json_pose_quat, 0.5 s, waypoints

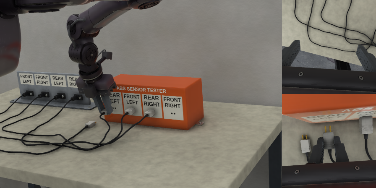R 556 -104 61, 34 -7 -94, -21 -98 0, 19. L 514 223 304, 0 0 -100, 0 -100 0, 110. Camera -714 -680 496, 91 32 -27, 31 -95 -10
{"right": {"position": [0.556, -0.104, 0.061], "rotation": [0.017, 0.979, -0.106, 0.175], "gripper": 0.019}, "left": {"position": [0.514, 0.223, 0.304], "rotation": [0.000, 1.000, 0.000, -0.001], "gripper": 0.110}}

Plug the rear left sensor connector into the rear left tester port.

{"right": {"position": [0.561, -0.106, 0.060], "rotation": [0.018, 0.980, -0.106, 0.170], "gripper": 0.000}, "left": {"rotation": [0.000, 1.000, 0.000, 0.000]}}
